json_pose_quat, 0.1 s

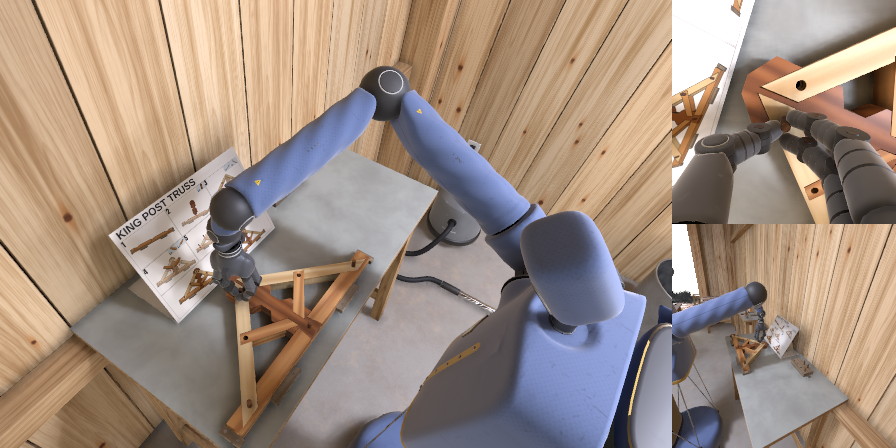R 695 166 60, -3 -3 -100, -89 -45 4, 0, tips 0 -13 176, 15 12 178, -15 5 176. Base. Camera 192 523 1024, 36 -56 -74, -78 -62 10
{"arm": {"position": [0.695, 0.166, 0.060], "rotation": [0.020, 0.853, -0.522, -0.008], "gripper": 0.000, "thumb": [0.000, -0.013, 0.176], "index": [0.015, 0.012, 0.178], "middle": [-0.015, 0.005, 0.176]}, "base": [0.000, 0.000, 0.000]}

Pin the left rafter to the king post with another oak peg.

{"arm": {"position": [0.695, 0.166, 0.059], "gripper": 0.002, "thumb": [0.000, -0.015, 0.176], "index": [0.015, 0.014, 0.178], "middle": [-0.015, 0.007, 0.176]}}
